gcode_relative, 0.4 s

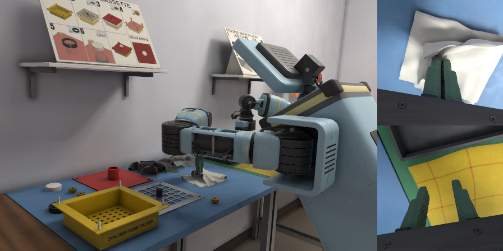R 543 -285 103, -1 -1 -100, 0 -100 1, 34. L 542 52 42, 0 0 -100, 1 -100 0, 2. Base. Camera -237 998 410, 66 -74 -15, -74 -67 4

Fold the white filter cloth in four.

T2 G91 G1 X-1.3 Y7.7 Z-1.7 A0.0 B0.0 C1.6 S0.0
